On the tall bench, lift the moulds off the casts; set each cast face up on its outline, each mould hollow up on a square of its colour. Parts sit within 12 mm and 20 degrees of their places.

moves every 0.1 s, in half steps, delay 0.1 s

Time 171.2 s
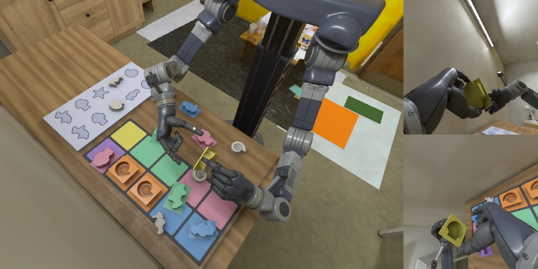C558 R503639320580510441443547432060t515495624i515598626m506544574r490540566l479539560e485667432 L516637309422501563532587538045t515494624i515415625m506455562r490457555l478458550e601672351

R528488477491508479500 L501496502503500503500
R515492490496504488500
hold
hold
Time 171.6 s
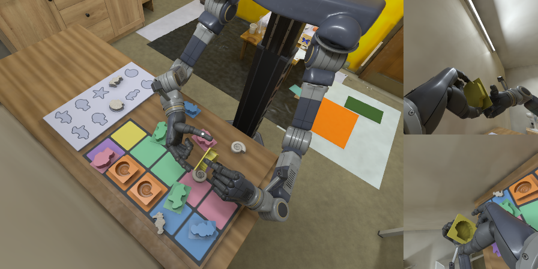C558 R506637316578500437446550433060t515495624i515598626m506544574r490540566l479539560e488669431 L516637309422499563531586539045t515494624i515415625m506455562r490457555l478458550e600672351

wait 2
L501498504
R499500506 L499498506
hold
L498498504
hold
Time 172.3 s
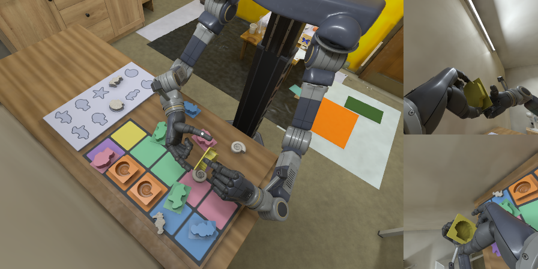C558 R506637316578500438446550433060t515495624i515598626m506544574r490540566l479539560e488669431 L516637309422500563531586539045t515494624i515415625m506455562r490457555l478458550e600672351

hold
R509500495
R517502489
R525502483
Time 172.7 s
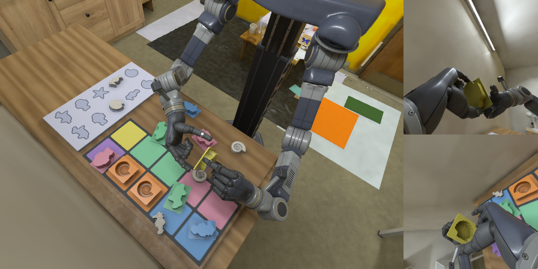C558 R507637316578500438446550433060t515495624i515598626m506544574r490540566l479539560e489669430 L515637309422500563531586539045t515494624i515415625m506455562r490457555l478458550e600672351

R528500480
R523498484
R515500490t500504500i500497500 Lt502484500
R510500497t500512500i500489500
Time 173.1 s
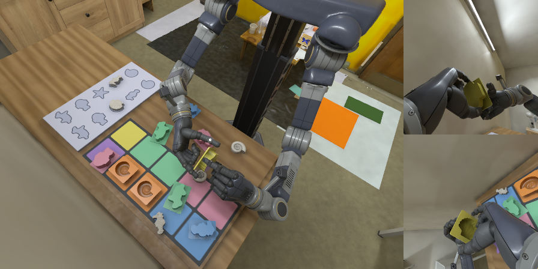C558 R512638311578500438446550433060t515496625i515598626m506544574r490540566l479539560e490668427 L516637309422500563531586539045t515494624i515415625m506455562r490457555l478458550e600672351

hold
R501498502t500510500i500490500
Ri500490500
Rt500497500i500489500
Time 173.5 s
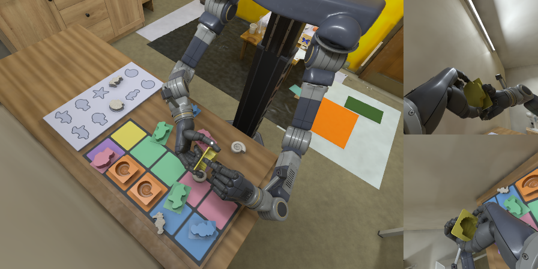C558 R513638311578500438446550433042t515507625i515585626m506544574r490540566l479539560e490668427 L515637309422500563531586539045t516495624i515415625m506455562r490457555l478458550e600672351

Rt500504500i500499500
Rt501512500i501496500m500500497r500500498l500500498
Rt501519499i501492499r500500497l501500497
Rt501515499i501490499m500500497r500500497 Lt500488500i501511500
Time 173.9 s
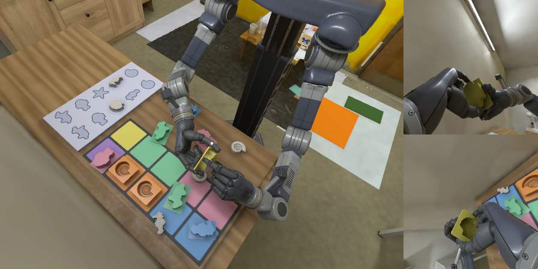C558 R513638311578500438446550433040t515508625i515583626m506544572r490540565l479539559e490668427 L515637309422500563531586539045t516495625i515415625m506455562r490457555l478458550e600672351

R498498504t500516499i501486499m500500497r500500497l501501497 L501498504t500496500i500504500
R497498505t500514499i501486499m500500497r500500497 L499498506t501501500i500499500
R495500507m500500497r500500497l500500498 L498498507t501502500i500498500
R495500507t501514499m500500497r500500497l500500498 Lt501503500i500497500
